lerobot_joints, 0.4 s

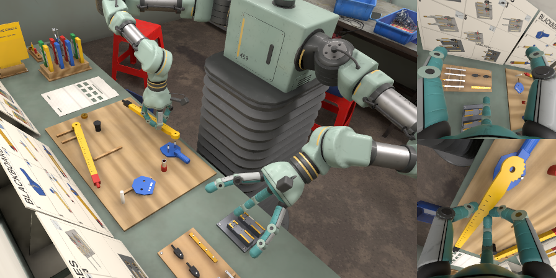R joints 95 37 -113 130 -125 86 -117, 363 -149 871, 0 0 -100, 99 10 0, 17, tips 0 -25 147, 8 9 143, -9 8 143. L joints 57 82 -56 129 -139 54 -5, 518 341 1039, 78 -25 -57, 32 -63 71, 142, tips 0 82 147, 71 -41 147, -71 -41 147. Torso joints 361. Base. Camera 855 556 1586, -54 -51 -67, -74 66 10
{"right_j1.pos": 94.6, "right_j2.pos": 37.3, "right_j3.pos": -112.8, "right_j4.pos": 130.2, "right_j5.pos": -125.2, "right_j6.pos": 85.8, "right_j7.pos": -117.0, "right_grip.pos": 12, "right_thumb_x.pos": 0.0, "right_thumb_y.pos": -24.6, "right_thumb_z.pos": 146.7, "right_index_x.pos": 8.1, "right_index_y.pos": 8.6, "right_index_z.pos": 142.9, "right_middle_x.pos": -9.3, "right_middle_y.pos": 8.3, "right_middle_z.pos": 143.3, "left_j1.pos": 57.5, "left_j2.pos": 82.0, "left_j3.pos": -56.2, "left_j4.pos": 128.8, "left_j5.pos": -138.7, "left_j6.pos": 54.3, "left_j7.pos": -4.7, "left_grip.pos": 100, "left_thumb_x.pos": 0.0, "left_thumb_y.pos": 82.0, "left_thumb_z.pos": 146.6, "left_index_x.pos": 71.1, "left_index_y.pos": -41.0, "left_index_z.pos": 146.5, "left_middle_x.pos": -71.1, "left_middle_y.pos": -41.0, "left_middle_z.pos": 146.5, "t1.pos": 360.7, "forward.pos": 0.0, "left.pos": 0.0, "turn_left.pos": 0.0}

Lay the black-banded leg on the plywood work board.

{"right_j1.pos": 94.7, "right_j2.pos": 36.2, "right_j3.pos": -113.3, "right_j4.pos": 129.5, "right_j5.pos": -125.2, "right_j6.pos": 86.3, "right_j7.pos": -117.4, "right_grip.pos": 1, "right_thumb_x.pos": 0.0, "right_thumb_y.pos": -5.9, "right_thumb_z.pos": 138.4, "right_index_x.pos": 13.1, "right_index_y.pos": -2.4, "right_index_z.pos": 142.0, "right_middle_x.pos": -12.8, "right_middle_y.pos": -3.5, "right_middle_z.pos": 141.2, "left_j1.pos": 57.4, "left_j2.pos": 82.0, "left_j3.pos": -56.2, "left_j4.pos": 128.8, "left_j5.pos": -138.7, "left_j6.pos": 54.3, "left_j7.pos": -4.7, "left_grip.pos": 100, "left_thumb_x.pos": 0.0, "left_thumb_y.pos": 82.0, "left_thumb_z.pos": 146.6, "left_index_x.pos": 71.1, "left_index_y.pos": -41.0, "left_index_z.pos": 146.5, "left_middle_x.pos": -71.1, "left_middle_y.pos": -41.1, "left_middle_z.pos": 146.5, "t1.pos": 360.7, "forward.pos": -0.1, "left.pos": 0.0, "turn_left.pos": 0.0}
